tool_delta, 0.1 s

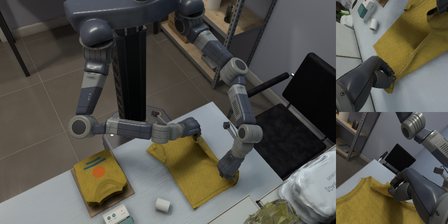R 167 987 628, 28 94 20, 78 -34 52, 0, tips 15 45 122, 19 60 126, 4 56 125, -12 51 122, -28 54 109. L 324 1025 464, 33 94 5, 78 -30 55, 0, tips 16 -46 122, 17 -60 126, 4 -54 124, -12 -50 122, -28 -52 109. Base. Camera 1070, 6 80 59, 100 -7 0

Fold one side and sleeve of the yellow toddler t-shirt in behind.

R501480508496501497500t504524487i501480492m500491496r500500500l500499500 L501497504496500500500t503475487i504522491m501506497r500500500l500500500 B500500500
